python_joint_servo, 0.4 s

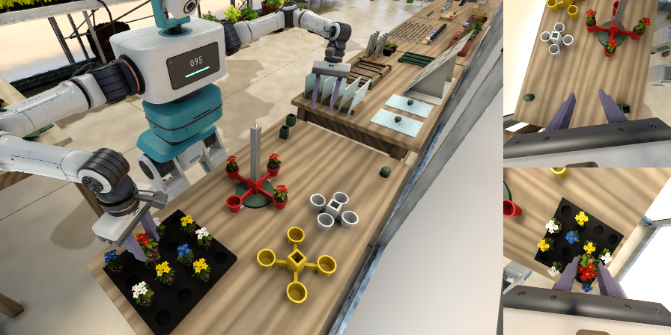R joints 111 80 -110 108 -87 89 6, 394 -423 185, 0 0 -100, 37 -93 0, 42. L joints 125 75 -121 103 -67 77 -46, 442 343 239, 11 -32 -94, -94 -34 0, 58. Torso joints 325. Base. Camera 787 -501 749, -46 56 -69, 77 64 0
right.servo_j([1.930, 1.399, -1.922, 1.890, -1.514, 1.557, 0.100])
right.gripper.move(0.042)
left.servo_j([2.179, 1.316, -2.114, 1.800, -1.169, 1.344, -0.805])
left.gripper.move(0.058)
torso.move(0.325)
base.move(0.000, 0.000, 0.000)

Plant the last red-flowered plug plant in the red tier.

right.servo_j([1.901, 1.216, -1.916, 2.010, -1.484, 1.491, 0.906])
right.gripper.move(0.041)
left.servo_j([2.182, 1.316, -2.112, 1.798, -1.167, 1.347, -0.804])
torso.move(0.323)
